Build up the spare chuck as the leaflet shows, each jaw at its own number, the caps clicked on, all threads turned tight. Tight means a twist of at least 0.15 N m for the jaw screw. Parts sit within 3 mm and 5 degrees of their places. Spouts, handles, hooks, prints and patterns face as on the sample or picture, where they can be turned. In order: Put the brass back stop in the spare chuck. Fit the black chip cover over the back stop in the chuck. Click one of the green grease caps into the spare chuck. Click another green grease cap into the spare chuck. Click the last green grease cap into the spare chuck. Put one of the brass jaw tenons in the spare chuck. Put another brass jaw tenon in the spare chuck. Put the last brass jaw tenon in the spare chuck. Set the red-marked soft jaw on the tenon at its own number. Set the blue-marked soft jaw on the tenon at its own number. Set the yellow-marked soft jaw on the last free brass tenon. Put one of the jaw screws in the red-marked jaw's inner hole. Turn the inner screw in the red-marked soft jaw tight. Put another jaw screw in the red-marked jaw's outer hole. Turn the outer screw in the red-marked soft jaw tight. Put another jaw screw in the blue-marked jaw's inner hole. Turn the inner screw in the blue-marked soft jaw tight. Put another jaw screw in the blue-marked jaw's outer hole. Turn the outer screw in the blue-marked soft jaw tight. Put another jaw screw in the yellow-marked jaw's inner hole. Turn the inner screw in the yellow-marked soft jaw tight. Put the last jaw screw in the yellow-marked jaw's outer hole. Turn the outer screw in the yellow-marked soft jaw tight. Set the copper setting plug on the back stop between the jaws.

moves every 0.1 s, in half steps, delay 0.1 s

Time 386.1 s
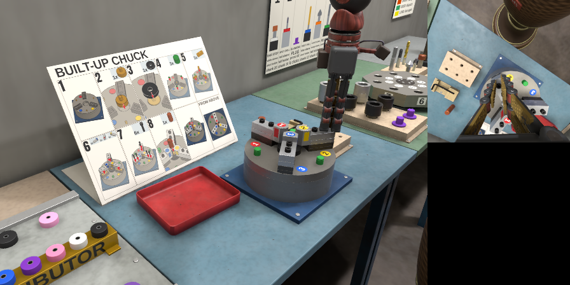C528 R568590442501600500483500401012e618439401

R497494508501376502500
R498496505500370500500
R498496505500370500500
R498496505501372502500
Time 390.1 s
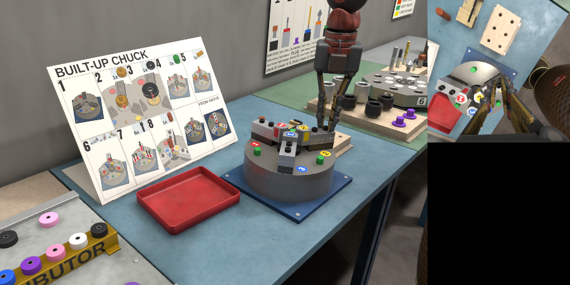C528 R566590444500600500592500461011e617440402

R506498495500628500500
R504496494500628500500
R504496494500628500500
R501496493501622502506
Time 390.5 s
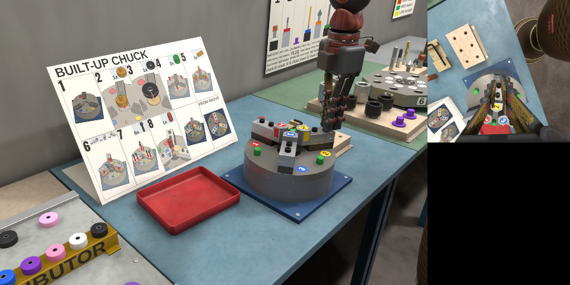C528 R567590443500600500528500404011e618440401

R500496496501582502500
R500496500500530500500
R500494504500460500500
R501496506500406500500
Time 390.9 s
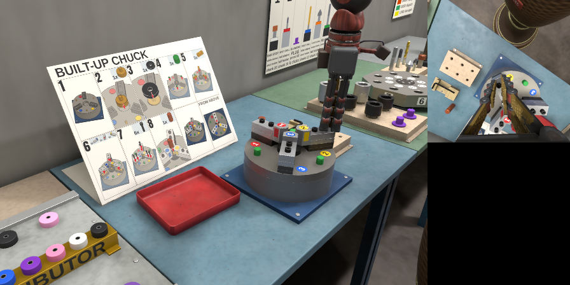C528 R567590442501600500483500401014e618439400

R503496505498376501500
R500496504500372500500
R498496505501372502500
R497498504501370502500
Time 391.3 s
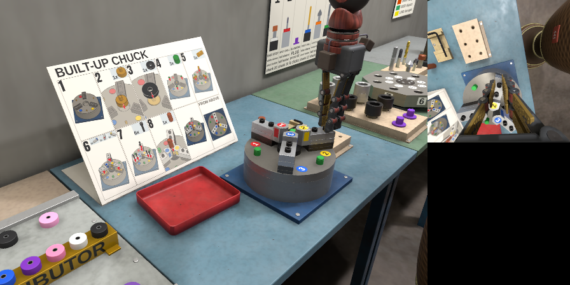C528 R567590444500600500562500421017e618440401

R497498504500370500500
R496498502500370500500
R496498500500372500500
R496498497500380500492
